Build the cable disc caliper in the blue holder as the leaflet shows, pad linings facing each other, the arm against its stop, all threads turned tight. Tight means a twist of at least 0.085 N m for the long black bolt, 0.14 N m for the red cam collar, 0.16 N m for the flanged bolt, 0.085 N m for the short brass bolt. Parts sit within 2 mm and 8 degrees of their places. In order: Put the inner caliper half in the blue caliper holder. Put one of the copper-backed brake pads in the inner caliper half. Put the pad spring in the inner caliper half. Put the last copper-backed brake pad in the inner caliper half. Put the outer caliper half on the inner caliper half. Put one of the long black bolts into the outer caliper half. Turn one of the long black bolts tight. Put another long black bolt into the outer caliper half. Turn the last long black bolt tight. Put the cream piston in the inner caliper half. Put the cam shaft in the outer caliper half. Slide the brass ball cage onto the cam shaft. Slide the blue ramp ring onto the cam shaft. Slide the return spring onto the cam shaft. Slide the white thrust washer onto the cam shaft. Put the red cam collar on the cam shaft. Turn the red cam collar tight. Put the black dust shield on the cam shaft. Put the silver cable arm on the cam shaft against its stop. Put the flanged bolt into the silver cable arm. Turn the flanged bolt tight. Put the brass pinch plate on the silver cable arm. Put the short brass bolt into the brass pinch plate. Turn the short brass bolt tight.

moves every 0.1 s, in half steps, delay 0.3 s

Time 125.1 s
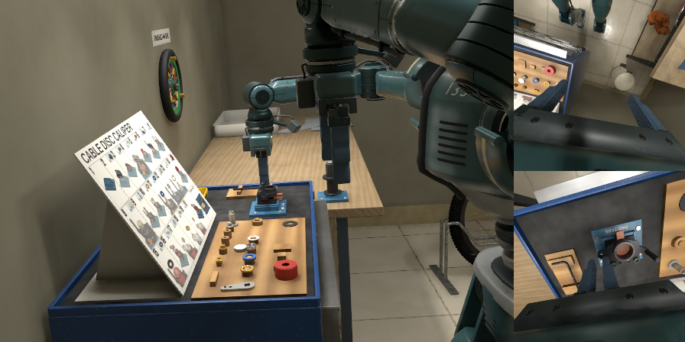C516 R493607600499600500496500400013e566553621 L521558442500600500501500400110e550516375

R523500496
R530502496
R536508496
R527508501
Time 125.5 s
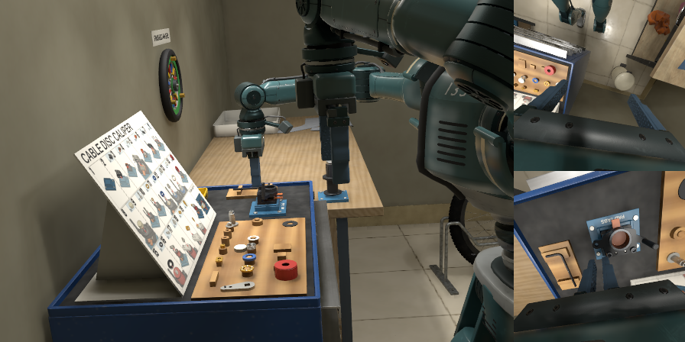C516 R489606599499600500496500400012e563553620 L520558442500600500501500400110e550516375

R511504507
R491494508
R478488505
R478488502
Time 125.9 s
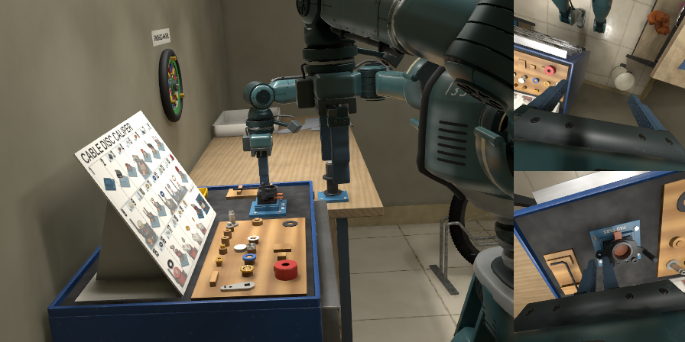C516 R494607599499600500496500400013e567553621 L521558442500600500501500400110e550516375

R488490502
R496494501
hold
hold
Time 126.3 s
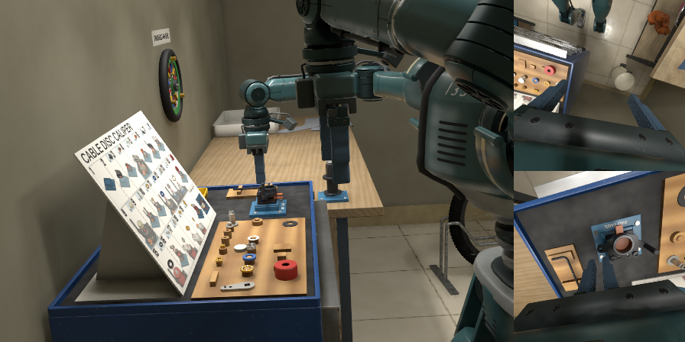C516 R491605600499600500496500400013e565553620 L520558442500600500501500400110e550516375

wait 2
R497506500
R494510499
R496512498
R499512498
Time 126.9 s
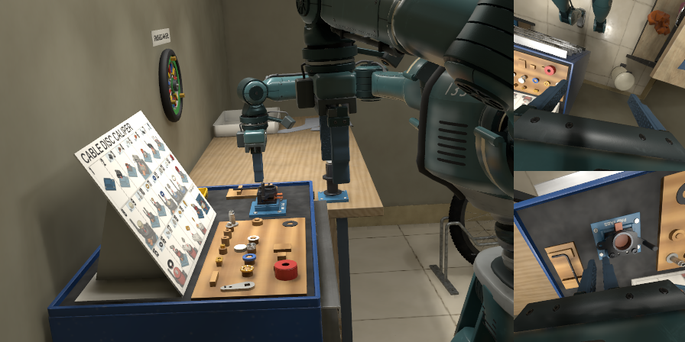C516 R490604600499600500496500400013e564553620 L520558442500600500501500400110e550516375

R501508494
R501502492e498494501
R506498492
R512498495
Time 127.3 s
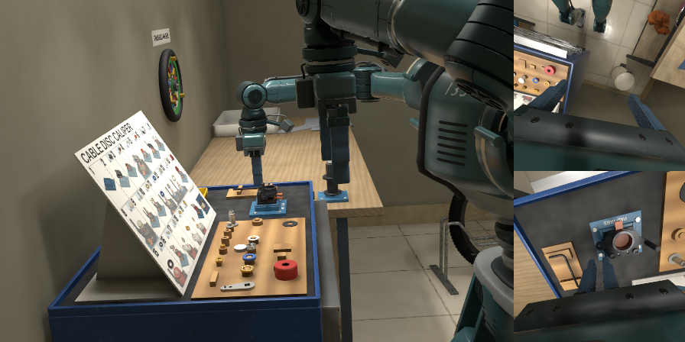C516 R490606600499600500496500400013e563553620 L520558442500600500501500400110e550516375

R517500496
R519502497
R514502501
R504500507
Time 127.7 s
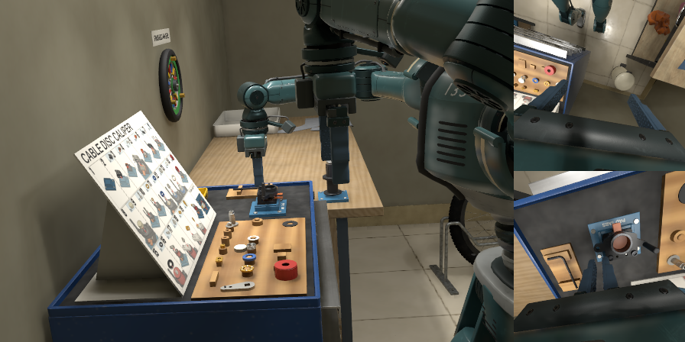C516 R491606599499600500496500400012e564552620 L520558442501600500501500400110e550516375

R484500508
R469500503
R475500495
R492500491
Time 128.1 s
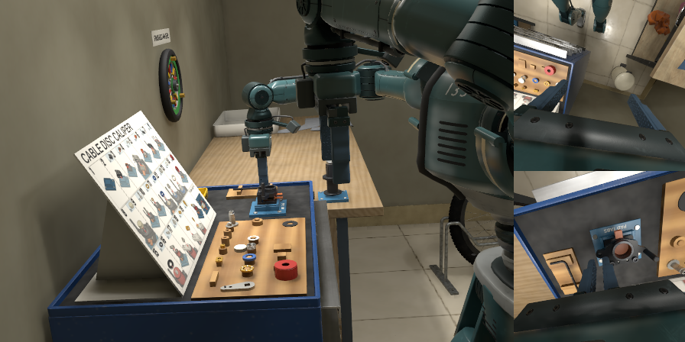C516 R493607600499600500496500400013e566552621 L520558442500600500501500400110e550516375

R511500494
R523500496
R530502496
R536508496
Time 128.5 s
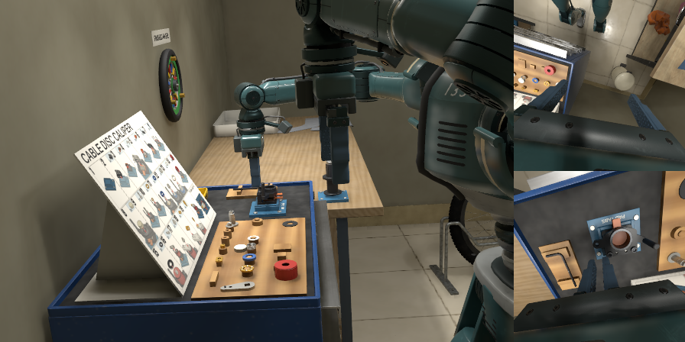C516 R489606599499600500496500400012e562553620 L520558442500600500501500400110e550516375

R524506501
R508502506
R480500507
R460500505
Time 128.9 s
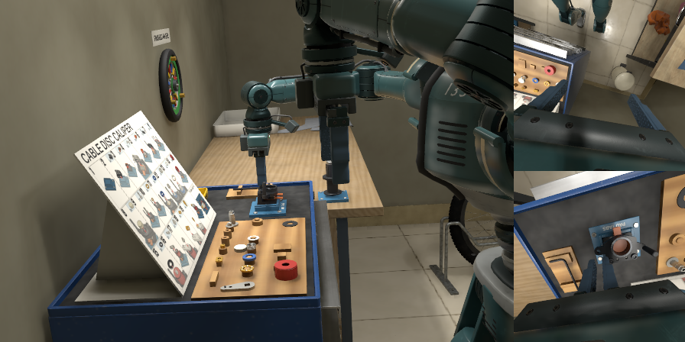C516 R493606599498600500496500400012e567552621 L520558442500600500501500400110e550516375

R469500497
R490500491
R509500492
R522500495
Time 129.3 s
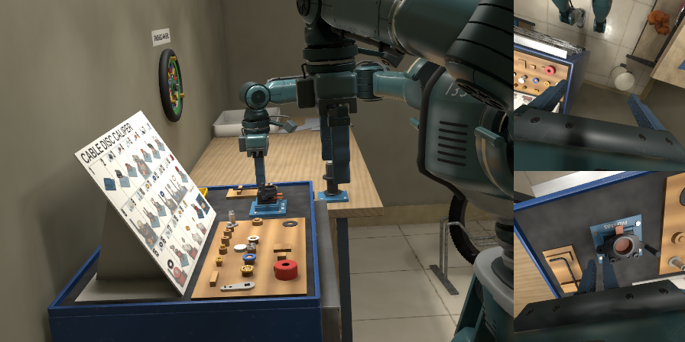C516 R490607600499600500496500400013e564553620 L521558442500600500501500400110e550516375

R530502496
R529500497
R520500502
R506500508
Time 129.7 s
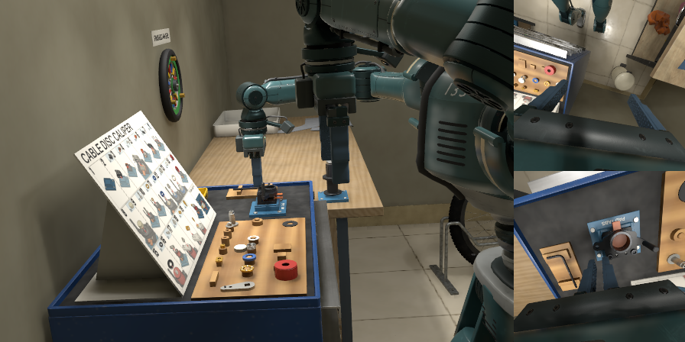C516 R490607599499600500496500400012e564553620 L520558442500600500501500400110e550516375

R481500508
R461502504
R468502496
R490500491
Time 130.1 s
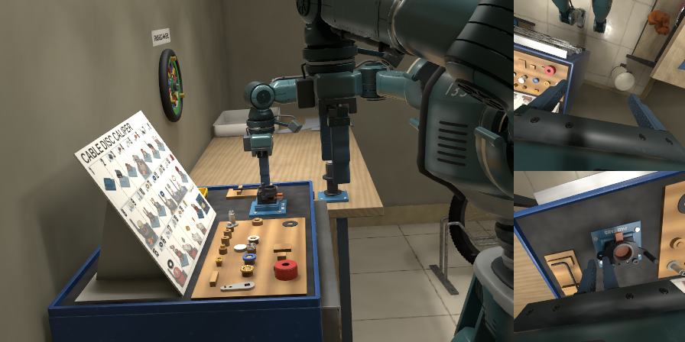C516 R494606600499600500496500400013e567553621 L521558442500600500501500400110e550516375

R512498493
R523500496
R531502497
R536508499
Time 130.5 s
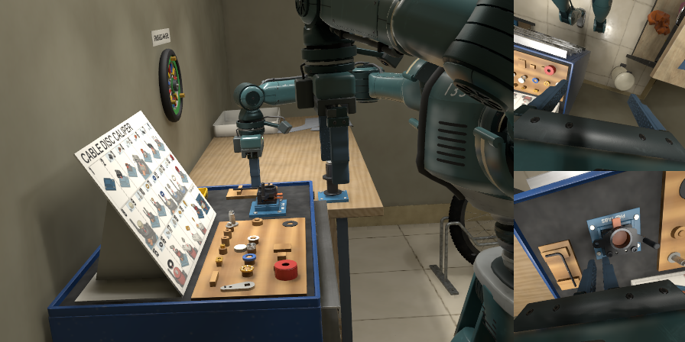C516 R488607599500600500496500400013e562553620 L520558442501600500501500400110e550516375

R531512503
R522518508
R508516509
R495510507
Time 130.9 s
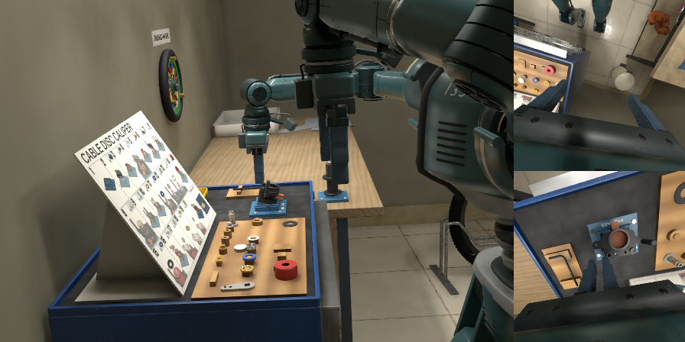C516 R491604599496600500495499400012e566552621 L520559442501600500501500400110e550516375

R484492503
R487488500
hold
hold
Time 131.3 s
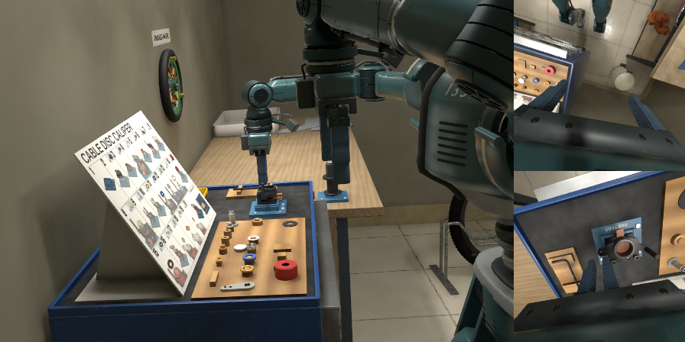C516 R492606600499600499496499400013e566553621 L521558442500600500501500400110e550516375

hold
hold
hold
R497504500
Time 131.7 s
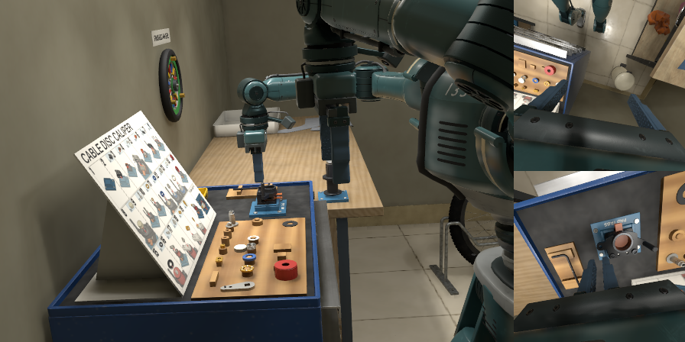C516 R491604600499600500496500400013e564553620 L520558442500600500501500400110e550516375

R494510499e494496499
R496512498e497496500
R499510498e497498500
R501506494
R501502492
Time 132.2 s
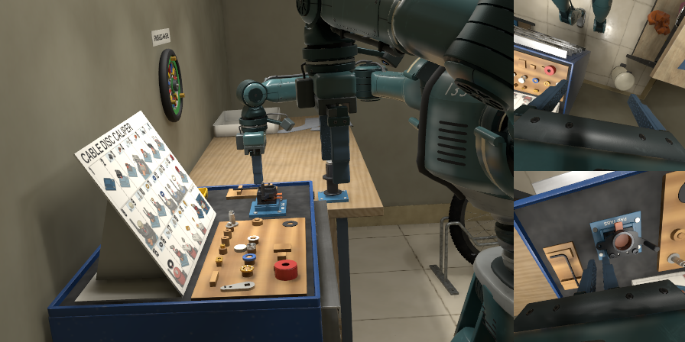C516 R490605600499600500496500400013e564552620 L520558442500600500501500400110e550516375

R506500492
R512500495
R517502496
R519502497
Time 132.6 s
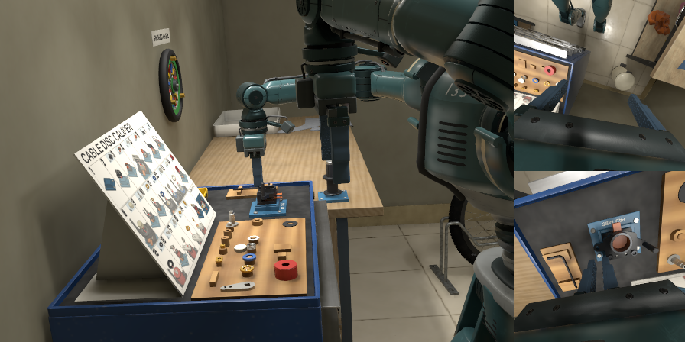C516 R490606599499600500496500400012e563552620 L520558442500600500501500400110e550516375

R514500501
R504500507
R484500508
R470500504
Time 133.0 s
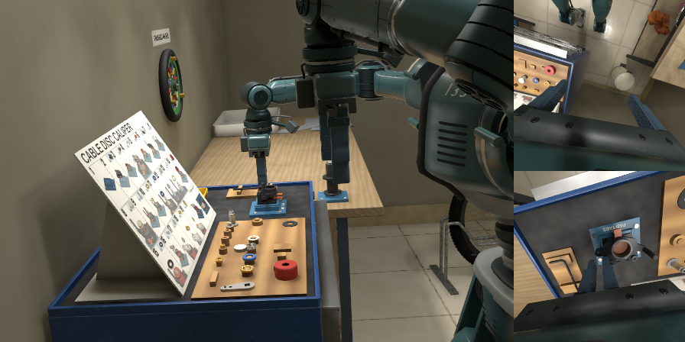C516 R493606599499600500496500400012e566552621 L520558442500600500501500400110e550516375

R475500495
R492500491
R509500492
R522500495
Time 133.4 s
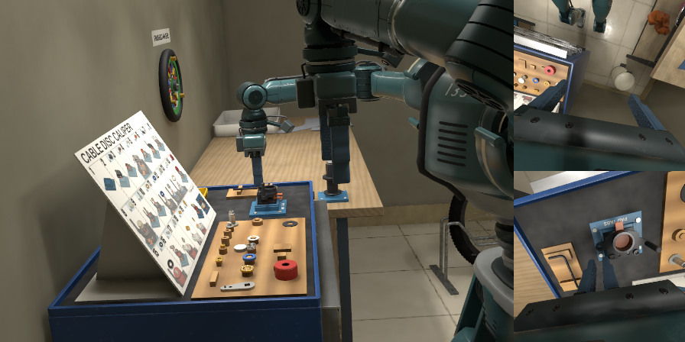C516 R489607600499600500496500400013e564552620 L520558442500600500501500400110e550516375

R530502496
R529500497
R520502502
R506502508
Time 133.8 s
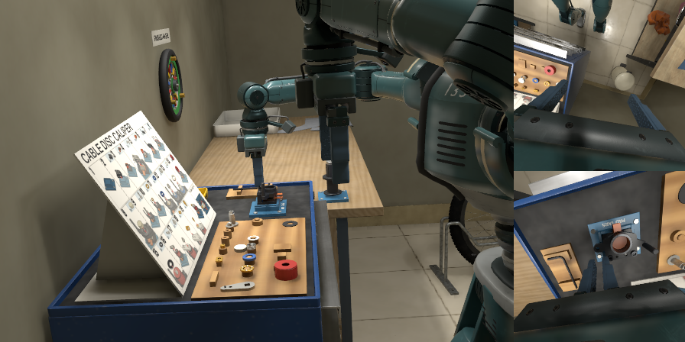C516 R491606599499600500496500400012e564552620 L520558442500600500501500400110e550516375

R481500508
R461500504
R468502496
R490500491
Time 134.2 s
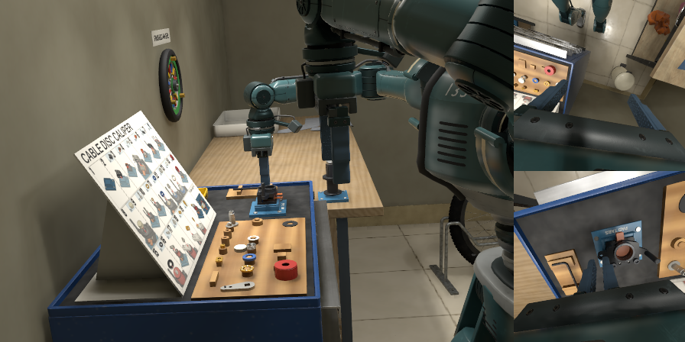C516 R494607600499600500496500400013e568552621 L521558442500600500501500400110e550516375

R511500494
R523500496
R530502496
R536506496
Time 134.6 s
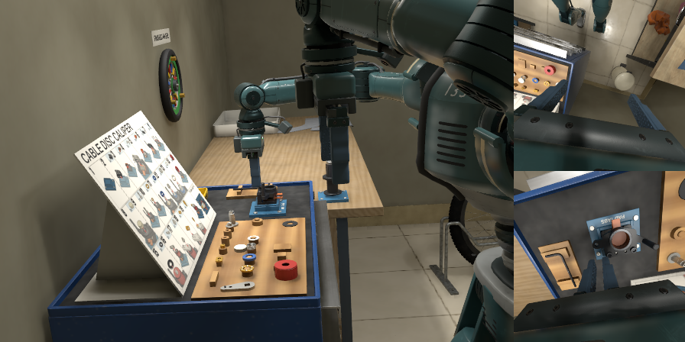C516 R489606599499600500496500400012e562553620 L520558442500600500501500400110e550516375

R533512502
R516514507
R482504507
R460500502
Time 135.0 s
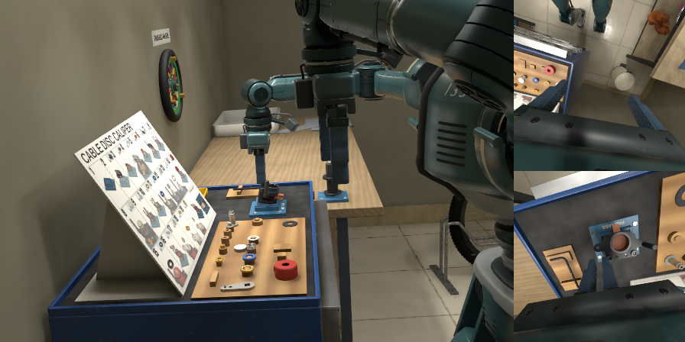C516 R493605599498600500495500400012e566552621 L520559442501600500501500400110e550516375

R469500497
R491500492
R509498492
R522498495
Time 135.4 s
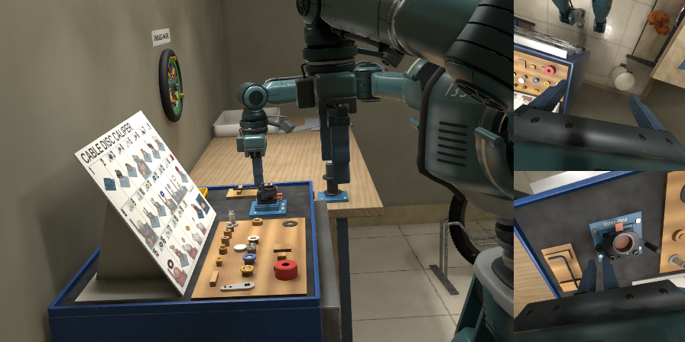C516 R489607600499600500496500400013e564553620 L520558442500600500501500400110e550516375

R530500496
R530502496
R520502502
R508500506
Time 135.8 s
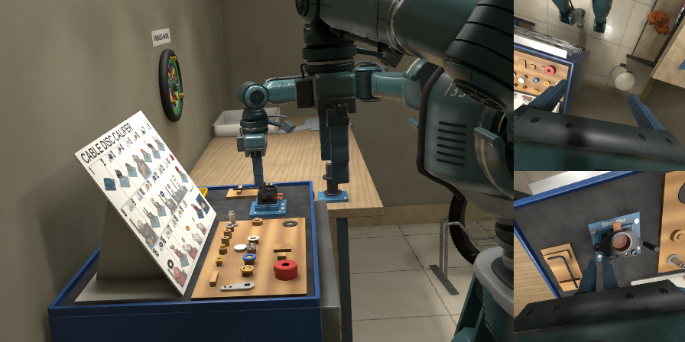C516 R491606599499600500496500400012e564553620 L520558442501600500501500400110e550516375

R491494508
R481490505
R481490503
R487490500
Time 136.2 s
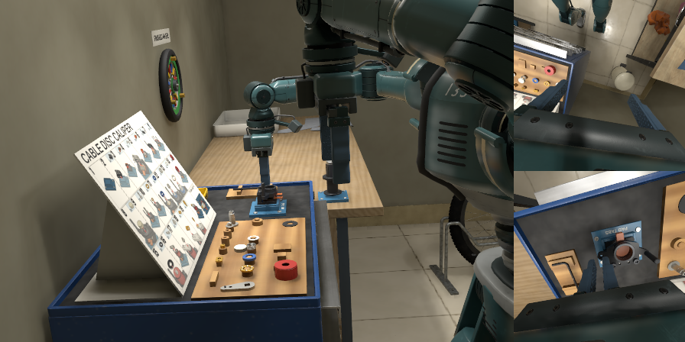C516 R494606600499600500496500400013e568553621 L520558442500600500501500400110e550516375

hold
hold
hold
hold
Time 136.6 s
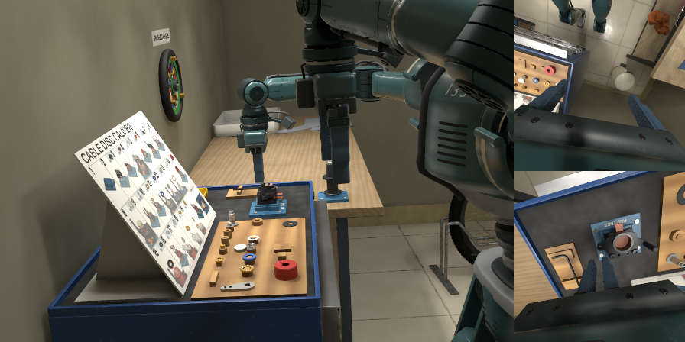C516 R491604600499600500496500400013e564553620 L520558442500600500501500400110e550516375

hold
R498500488
R497500474
R496500470e487494497
R498502473
R499506483
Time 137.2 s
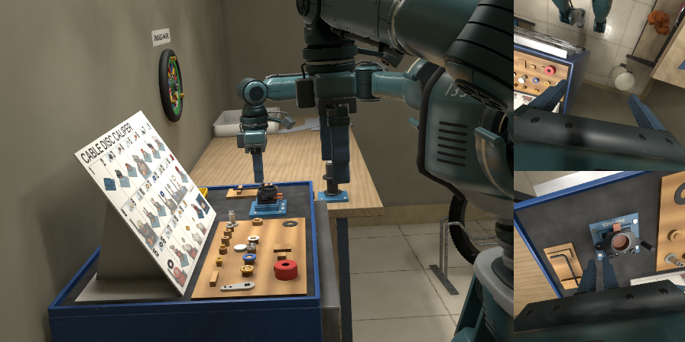C516 R490604599499600500496500400013e564553620 L520558442500600500501500400110e550516375

R501512494
R500510500
R501508502
hold
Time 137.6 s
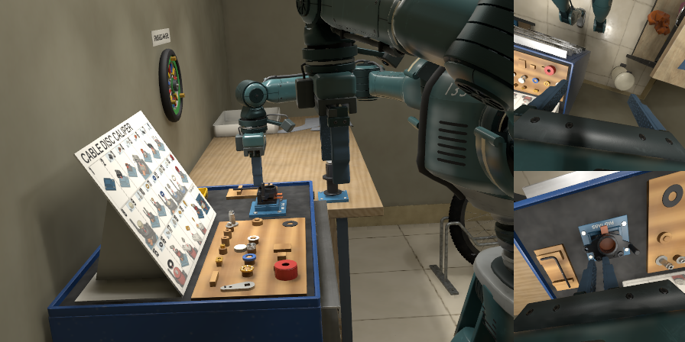C516 R490605594499600500496500400013e562552620 L520558442500600500501500400110e550516375

R500502500
hold
hold
R500500500500500500487
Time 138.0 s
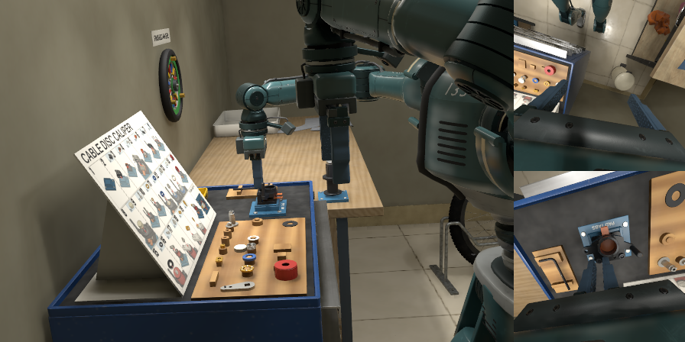C516 R490606594499600500496500400013e562552620 L520558442500600500501500400110e550516375

hold
hold
hold
R500500500500512500500
R500500503500536500500
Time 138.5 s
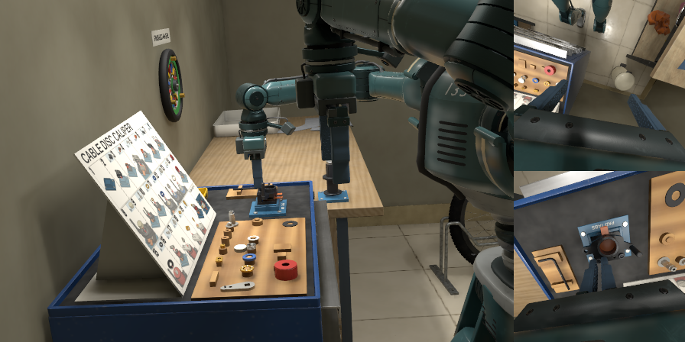C516 R490606594499600500496500400008e562552620 L520558442500600500501500400110e550516375

R500500503500552500500
R501500502500556500500
R500500500500496500500
hold
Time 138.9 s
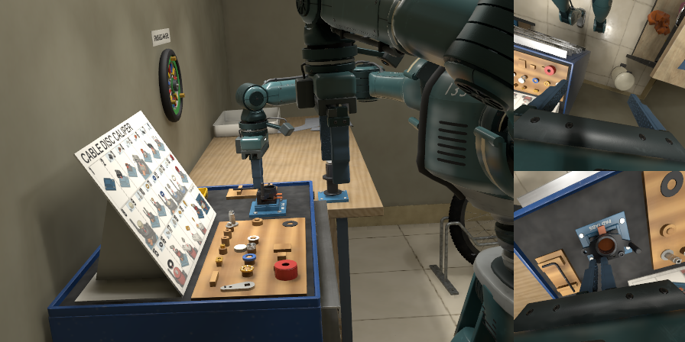C516 R490606594499600500479500402008e562553620 L520558442500600500501500400110e550516375

hold
hold
hold
R501500502500512500500
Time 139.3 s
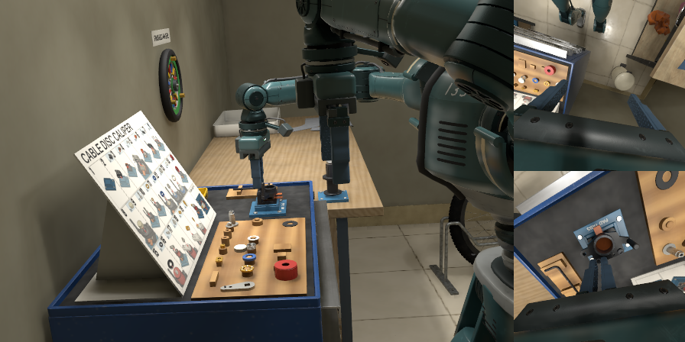C516 R490606594499600500476500403008e562553620 L520558442500600500501500400110e550516375

R501502502500524500500
R501502502500520500500
hold
R500502500
hold
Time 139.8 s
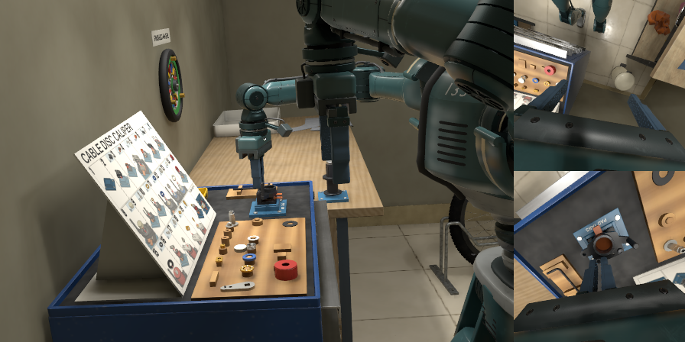C516 R490606595499600500468499405008e562553620 L520558442500600500501500400110e550516375

hold
R500502500500508500500
R500502500500514500500
hold
hold
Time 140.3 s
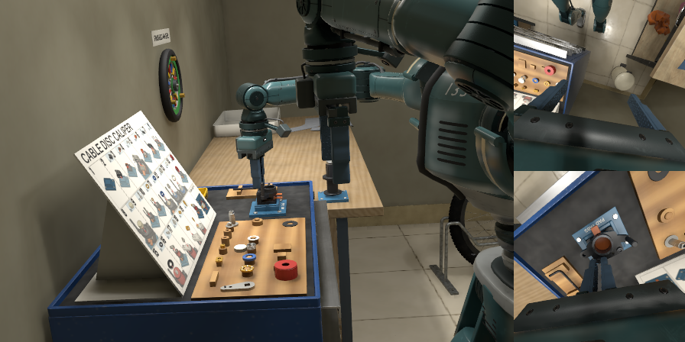C516 R490606595499600500465499406008e562553620 L520558442500600500501500400110e550516375

hold
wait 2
R500502500500508500500
R500502500500514500500
R500502500500512500500
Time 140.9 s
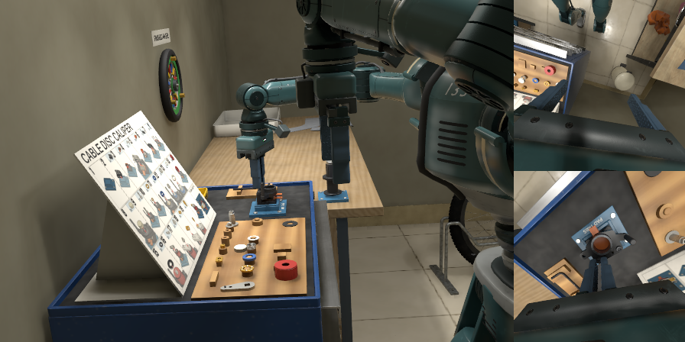C516 R490606595499600500459499409008e562553620 L520558442500600500501500400110e550516375

hold
hold
hold
hold
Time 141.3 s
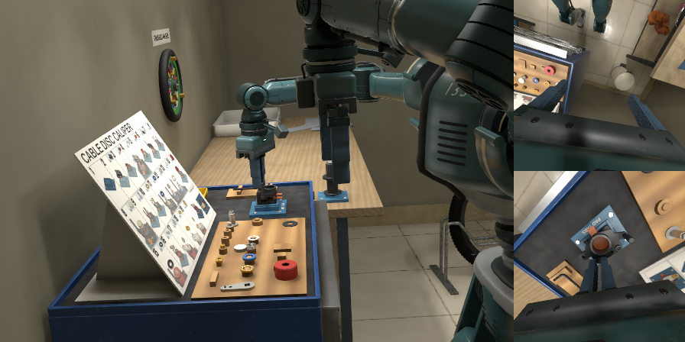C516 R490606595499600500453499412008e562553620 L520558442500600500501500400110e550516375

R500502500500504500500
R500502500500508500500
hold
R500502500500504500500
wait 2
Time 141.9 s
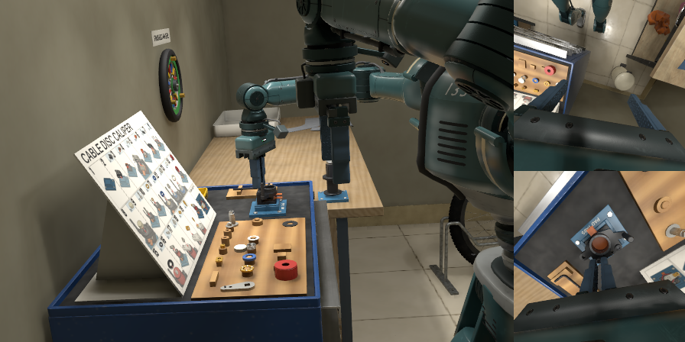C516 R490606595499600500451499413008e562553620 L520558442500600500501500400110e550516375

hold
R500502500500500500510
R500502500500500500505
hold
hold
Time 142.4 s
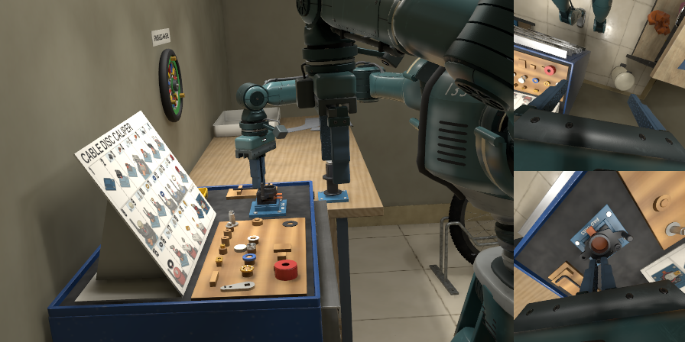C516 R490606595499600500450499414008e563553620 L520558442500600500501500400110e550516375

hold
hold
R500474500
R499452496
R497446471500494500500
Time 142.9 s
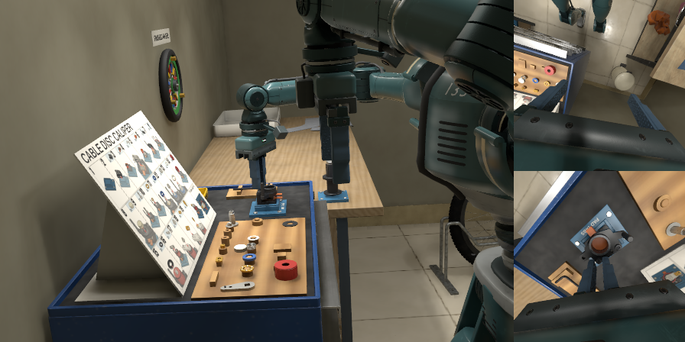C516 R490607595499600500450499414013e563553620 L520558442500600500501500400110e550516375

R493460441500488500500
R486482408500480500500e451492481
R481502380499476498520e433496470
R482514369499474498500e427502462
